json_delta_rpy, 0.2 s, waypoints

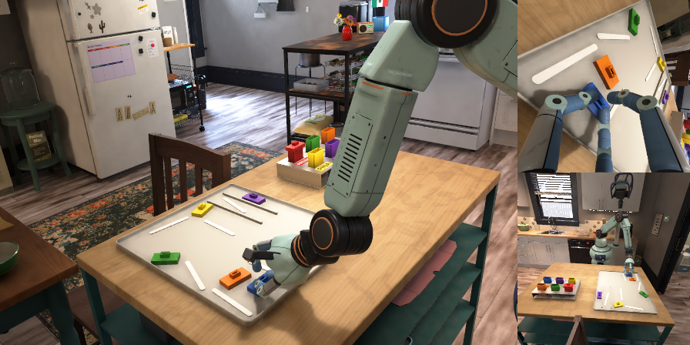R 477 314 35, 74 -3 -67, 31 -87 37, 19, tips 0 -18 145, 13 7 143, -16 11 145. Base. Camera -38 828 574, 64 -65 -40, -73 -68 -6

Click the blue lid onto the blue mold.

{"arm": {"position": {"x": 0.0, "y": 0.0, "z": 14.0}, "grip": 0.14, "thumb": {"thumb_x": 0.0, "thumb_y": 0.4, "thumb_z": 0.7}, "index": {"index_x": 2.6, "index_y": 1.4, "index_z": 2.1}, "middle": {"middle_x": -0.4, "middle_y": -1.9, "middle_z": 0.0}}, "base": {"forward": -0.1, "left": 0.1, "turn_left": 0.0}}
